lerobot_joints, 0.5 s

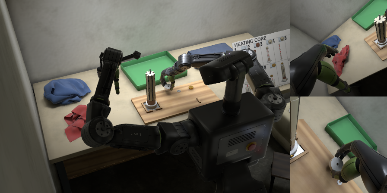R joints 97 18 -99 82 69 -59 52, 591 1 66, 0 0 -100, 94 34 0, 37, tips 16 20 124, 24 71 125, 6 73 125, -10 40 61, -21 40 55. L joints 4 114 34 110 109 -82 32, 378 354 327, 0 0 -100, -100 0 0, 96, tips 15 12 123, 21 -106 124, 4 -106 125, -13 -107 122, -28 -104 102. Torso joints 296. Base. Camera -787 631 1180, 74 -27 -62, -37 -93 -4
{"right_j1.pos": 97.1, "right_j2.pos": 18.4, "right_j3.pos": -99.0, "right_j4.pos": 82.1, "right_j5.pos": 69.0, "right_j6.pos": -58.6, "right_j7.pos": 52.5, "right_grip.pos": 39, "right_thumb_x.pos": 15.8, "right_thumb_y.pos": 19.5, "right_thumb_z.pos": 124.4, "right_index_x.pos": 23.7, "right_index_y.pos": 70.5, "right_index_z.pos": 125.2, "right_middle_x.pos": 6.0, "right_middle_y.pos": 72.9, "right_middle_z.pos": 125.4, "right_ring_x.pos": -9.6, "right_ring_y.pos": 40.2, "right_ring_z.pos": 60.7, "right_little_x.pos": -20.6, "right_little_y.pos": 39.6, "right_little_z.pos": 55.0, "left_j1.pos": 4.3, "left_j2.pos": 114.1, "left_j3.pos": 33.9, "left_j4.pos": 109.5, "left_j5.pos": 108.7, "left_j6.pos": -82.3, "left_j7.pos": 31.7, "left_grip.pos": 100, "left_thumb_x.pos": 15.0, "left_thumb_y.pos": 12.0, "left_thumb_z.pos": 123.1, "left_index_x.pos": 21.1, "left_index_y.pos": -105.6, "left_index_z.pos": 124.2, "left_middle_x.pos": 4.0, "left_middle_y.pos": -106.2, "left_middle_z.pos": 125.3, "left_ring_x.pos": -12.6, "left_ring_y.pos": -106.9, "left_ring_z.pos": 121.5, "left_little_x.pos": -28.2, "left_little_y.pos": -104.4, "left_little_z.pos": 102.2, "t1.pos": 295.9, "forward.pos": 0.0, "left.pos": 0.0, "turn_left.pos": 0.0}

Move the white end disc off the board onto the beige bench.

{"right_j1.pos": 107.1, "right_j2.pos": 14.8, "right_j3.pos": -93.3, "right_j4.pos": 81.2, "right_j5.pos": 78.3, "right_j6.pos": -68.7, "right_j7.pos": 51.1, "right_grip.pos": 23, "right_thumb_x.pos": 17.6, "right_thumb_y.pos": 49.4, "right_thumb_z.pos": 115.5, "right_index_x.pos": 21.7, "right_index_y.pos": 56.5, "right_index_z.pos": 121.3, "right_middle_x.pos": 6.2, "right_middle_y.pos": 56.7, "right_middle_z.pos": 119.4, "right_ring_x.pos": -9.6, "right_ring_y.pos": 41.2, "right_ring_z.pos": 56.9, "right_little_x.pos": -21.0, "right_little_y.pos": 40.6, "right_little_z.pos": 52.4, "left_j1.pos": 4.2, "left_j2.pos": 114.1, "left_j3.pos": 33.9, "left_j4.pos": 109.5, "left_j5.pos": 108.7, "left_j6.pos": -82.3, "left_j7.pos": 31.7, "left_grip.pos": 100, "left_thumb_x.pos": 15.0, "left_thumb_y.pos": 11.9, "left_thumb_z.pos": 123.1, "left_index_x.pos": 21.1, "left_index_y.pos": -105.6, "left_index_z.pos": 124.2, "left_middle_x.pos": 4.0, "left_middle_y.pos": -106.2, "left_middle_z.pos": 125.3, "left_ring_x.pos": -12.6, "left_ring_y.pos": -106.9, "left_ring_z.pos": 121.5, "left_little_x.pos": -28.2, "left_little_y.pos": -104.3, "left_little_z.pos": 102.2, "t1.pos": 296.2, "forward.pos": 0.0, "left.pos": 0.1, "turn_left.pos": 0.0}
